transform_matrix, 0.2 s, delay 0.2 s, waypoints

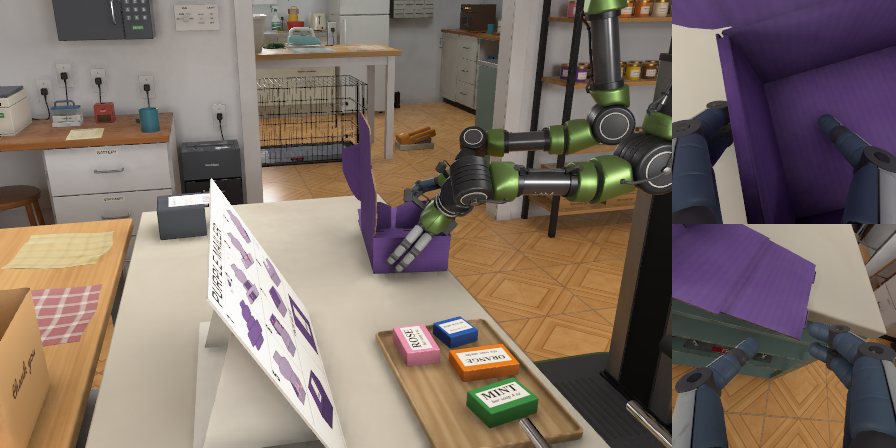R 477 -282 4, 81 -11 -58, 15 -91 38, 49, tips 0 -34 146, 12 32 146, -12 33 147. L 636 56 26, 59 -17 -79, -46 -87 -15, 70, tips 0 44 145, 12 -42 146, -12 -43 147. Base. Camera 1018 1158 545, -20 -91 -36, -98 22 -1
right matrix: 0.567 0.147 0.811 0.477 0.393 -0.913 -0.109 -0.282 0.724 0.380 -0.575 0.004; gripper: 0.049; thumb: 0.000 -0.034 0.146; index: 0.012 0.032 0.146; middle: -0.012 0.033 0.147
left matrix: 0.660 -0.462 0.592 0.636 -0.455 -0.873 -0.175 0.056 0.598 -0.154 -0.786 0.026; gripper: 0.070; thumb: 0.000 0.044 0.145; index: 0.012 -0.042 0.146; middle: -0.012 -0.043 0.147
base: 0.000 0.000 0.000

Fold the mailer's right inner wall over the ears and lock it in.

right matrix: 0.573 0.115 0.812 0.477 0.361 -0.924 -0.124 -0.285 0.736 0.364 -0.571 -0.002; thumb: 0.000 -0.033 0.146; index: 0.012 0.033 0.146; middle: -0.012 0.031 0.147
left matrix: 0.663 -0.452 0.597 0.637 -0.469 -0.872 -0.139 0.059 0.583 -0.188 -0.790 0.013; thumb: 0.000 0.043 0.146; index: 0.012 -0.043 0.146
base: 0.001 0.000 0.000
